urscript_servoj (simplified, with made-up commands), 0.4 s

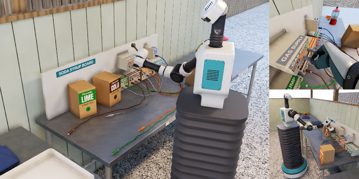R joints 33 29 64 -21 -78 115, 538 -607 208, 52 -24 -82, -41 -91 0, 0, tips 15 41 123, 17 54 125, 6 44 68, -9 41 60, -21 40 55. Torso joints 433. Base. Camera -4 1452 1053, 24 -86 -44, -96 -27 1
servoj([0.5712, 0.4990, 1.1181, -0.3587, -1.3604, 2.0105])
rq_move(255)
set_thumb([0.015, 0.041, 0.123])
set_index([0.017, 0.054, 0.125])
set_middle([0.006, 0.044, 0.068])
set_ring([-0.009, 0.041, 0.060])
set_little([-0.021, 0.040, 0.055])
set_torso([0.433])
set_base([0.000, 0.000, 0.0000])

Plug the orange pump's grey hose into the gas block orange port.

servoj([0.6173, 0.4838, 1.0370, -0.3806, -1.3140, 2.0138])
rq_move(254)
set_thumb([0.016, 0.043, 0.122])
set_index([0.017, 0.049, 0.123])
set_ring([-0.010, 0.041, 0.060])
set_base([0.000, 0.000, 0.0003])
